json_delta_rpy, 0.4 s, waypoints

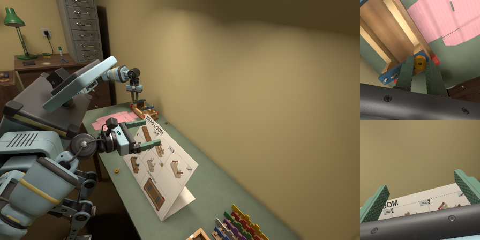R 505 -313 383, 94 35 -7, 35 -94 -3, 110. L 462 450 119, 0 1 -100, -95 30 0, 21. Base. Camera 459 -808 770, 25 80 -55, 97 -23 11

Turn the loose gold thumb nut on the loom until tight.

{"left": {"position": {"x": -0.1, "y": 0.0, "z": 0.0}, "rotation": {"roll": 0.0, "pitch": 0.0, "yaw": -0.5}, "grip": 0.29}, "base": {"forward": -0.1, "left": -0.2, "turn_left": 0.0}}
